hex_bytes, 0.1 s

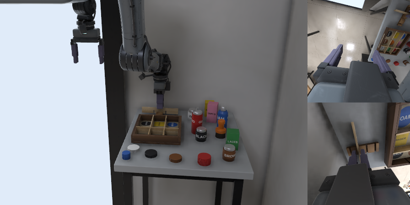R 29 510 1313, 0 100 0, -14 0 -99, 14. L -259 267 1186, 0 100 0, 99 0 -11, 94. Base. Camera 555, 0 35 94, 100 0 0

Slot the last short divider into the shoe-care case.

80680083A8197FC802D94800800800800800800000800800800
